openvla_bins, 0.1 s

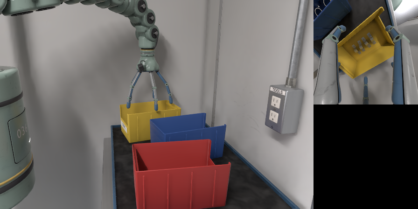R -38 -12 1064, 0 96 28, -36 -26 90, 182, tips 0 -100 192, 95 -31 192, 59 81 192, -59 81 192, -95 -31 192. Camera 1390, 0 -96 -28

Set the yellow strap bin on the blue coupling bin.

128 136 130 128 128 128 255 128 128 128 128 128 128 128 128 128 128 128 128 128 128 128
